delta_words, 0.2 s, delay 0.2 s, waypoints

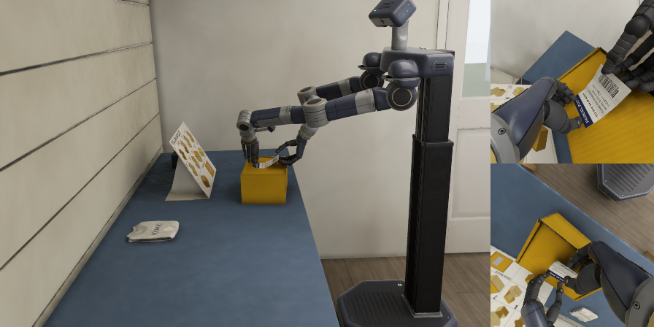R 123 553 1965, -94 31 14, 32 95 4, 21, tips 15 31 124, 21 63 125, 4 71 126, -13 64 122, -28 66 109. L 15 584 1975, 0 100 1, -13 1 -99, 37, tips 15 -22 124, 21 -72 126, 3 -75 126, -13 -73 122, -28 -75 110. Base. Camera 728, -1 29 96, 100 4 0

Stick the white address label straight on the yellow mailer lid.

R right 28 up 8 near 4 tipaway 0 close 3t500500500i499499500m500493499r500500500l500499500 L down 2 tipaway 0 close 1t500501500i499500500m501503500r500500500l500500500 B500500500
